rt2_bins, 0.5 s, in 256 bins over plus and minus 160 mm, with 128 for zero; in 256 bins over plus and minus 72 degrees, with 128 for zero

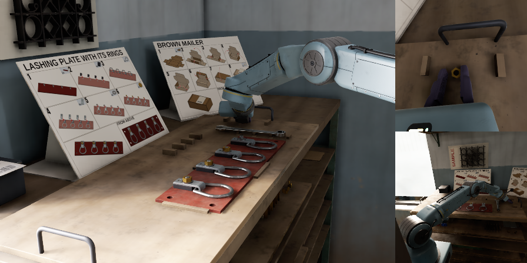R 698 -504 849, 12 -78 -61, -99 -16 1, 26. Base. Camera 256 816 1187, 41 -87 -26, -91 -42 -2

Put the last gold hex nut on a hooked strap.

0 128 128 126 128 128 128 255 128 128 128
